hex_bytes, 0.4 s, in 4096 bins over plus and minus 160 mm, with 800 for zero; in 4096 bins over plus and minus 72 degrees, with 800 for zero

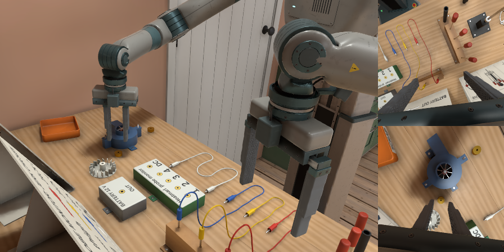R -201 523 913, -1 100 0, 100 1 -1, 40. L 158 360 435, 0 100 0, 45 0 -89, 128. Base. Camera 1396, 2 46 89, 100 -5 0

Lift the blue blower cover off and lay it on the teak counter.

B4577E7BB7FA7FFAA673E800800800800800800000800800800
